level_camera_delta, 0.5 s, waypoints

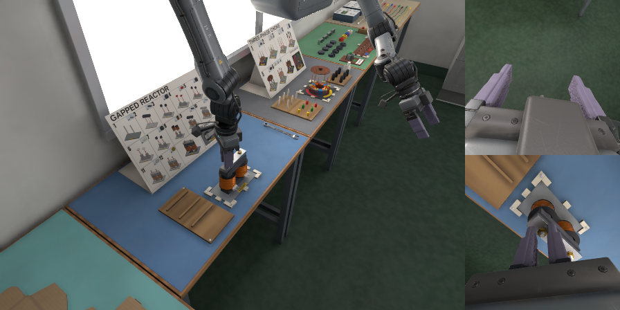R -23 660 721, 0 100 0, -35 0 94, 20. L 632 590 799, 52 71 -48, -68 0 -73, 94. Base. Camera 799, -1 66 75, 100 1 0

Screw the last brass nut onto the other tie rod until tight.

R500500500500368500500 L500500500 B500500500
